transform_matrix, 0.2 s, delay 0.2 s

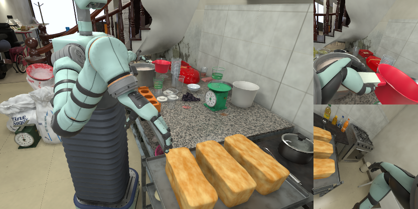R 397 -592 465, 0 0 -100, 86 -51 0, 81, tips 13 -23 96, 18 101 97, 3 101 98. L 228 681 308, 87 13 -47, 15 -99 0, 27, tips 12 -19 104, 18 -58 105, 3 -58 105. Base. Camera 447 -923 731, -8 88 -47, 99 10 3
right matrix: 0.509 0.861 0.002 0.397 0.861 -0.509 -0.003 -0.592 -0.002 0.003 -1.000 0.465; gripper: 0.081; thumb: 0.013 -0.023 0.096; index: 0.018 0.101 0.097; middle: 0.003 0.101 0.098
left matrix: 0.469 0.146 0.871 0.228 0.073 -0.989 0.126 0.681 0.880 0.005 -0.474 0.308; gripper: 0.027; thumb: 0.012 -0.019 0.104; index: 0.018 -0.058 0.105; middle: 0.003 -0.058 0.105
base: 0.000 0.000 0.000

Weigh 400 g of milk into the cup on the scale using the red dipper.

right matrix: 0.509 0.861 0.001 0.397 0.861 -0.509 -0.002 -0.592 -0.001 0.002 -1.000 0.465; thumb: 0.013 -0.023 0.097; index: 0.018 0.101 0.096
left matrix: 0.465 0.146 0.873 0.228 0.071 -0.989 0.128 0.680 0.882 0.003 -0.471 0.309; gripper: 0.012; thumb: 0.014 -0.038 0.100; index: 0.017 -0.045 0.101; middle: 0.004 -0.053 0.104
base: -0.009 0.069 0.024
